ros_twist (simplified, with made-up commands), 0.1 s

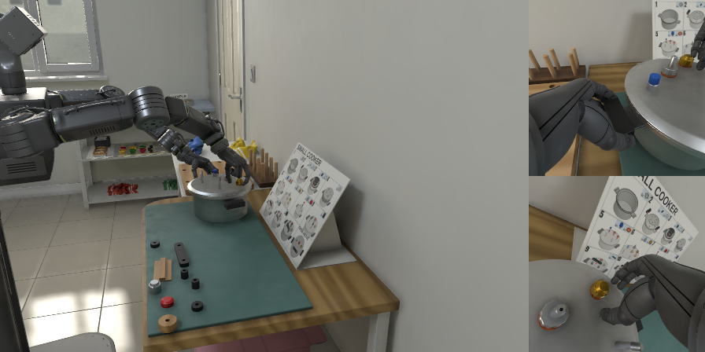R 663 -131 137, -1 0 -100, 72 -69 0, 39, tips 13 13 105, 20 65 105, 5 65 105, -8 33 55, -18 32 50. L 610 55 90, 0 -64 -77, -100 -1 1, 60, tips 13 -10 105, 18 -83 105, 3 -84 106, -10 -78 102, -23 -79 90. Base. Camera 184 -1386 624, 40 86 -33, 91 -42 0

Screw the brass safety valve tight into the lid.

right_twist: {linear: {x: 0.016, y: -0.011, z: 0.010}, angular: {x: 0.03, y: 0.04, z: 2.09}}
right_gripper: {position: 0.040}
right_thumb: {thumb_x: 0.000, thumb_y: 0.000, thumb_z: 0.000}
right_index: {index_x: 0.000, index_y: 0.000, index_z: 0.000}
right_middle: {middle_x: 0.000, middle_y: 0.000, middle_z: 0.000}
right_ring: {ring_x: 0.000, ring_y: 0.000, ring_z: 0.000}
right_little: {little_x: 0.000, little_y: 0.000, little_z: 0.000}
left_twist: {linear: {x: 0.000, y: 0.000, z: 0.000}, angular: {x: 0.00, y: 0.00, z: 0.00}}
left_gripper: {position: 0.045}
left_thumb: {thumb_x: 0.000, thumb_y: 0.012, thumb_z: 0.002}
left_index: {index_x: -0.003, index_y: -0.013, index_z: 0.000}
left_middle: {middle_x: 0.000, middle_y: 0.000, middle_z: 0.000}
left_ring: {ring_x: 0.000, ring_y: 0.000, ring_z: 0.000}
left_little: {little_x: 0.000, little_y: 0.000, little_z: 0.000}
cmd_vel: {linear: {x: 0.000, y: 0.000}, angular: {z: 0.00}}
